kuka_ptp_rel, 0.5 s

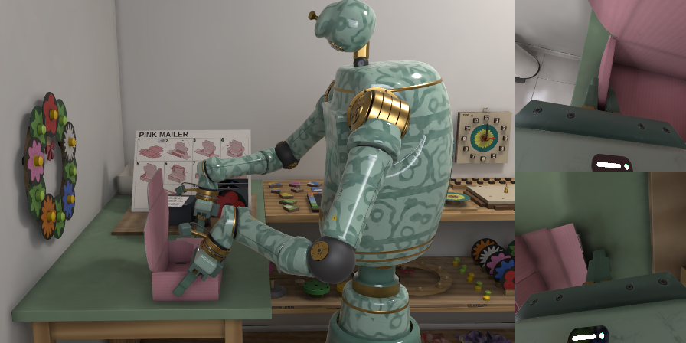R joints 40 38 -49 94 76 -90 67, 495 -211 15, 20 18 -96, 0 -98 -19, 0. L joints 27 33 -50 108 30 -84 80, 500 178 29, 63 0 -77, 0 -100 1, 9. Torso joints 355. Base. Camera 315 1429 600, 0 -97 -22, -100 0 -1

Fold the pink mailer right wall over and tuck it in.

R: PTP_REL {A1 -3.58, A2 2.04, A3 6.49, A4 -0.30, A5 10.81, A6 10.14, A7 -10.26}
L: PTP_REL {A1 -0.03, A2 0.01, A3 0.01, A4 0.06, A5 -0.02, A6 -0.04, A7 0.03}
L: GRIP(0.0)
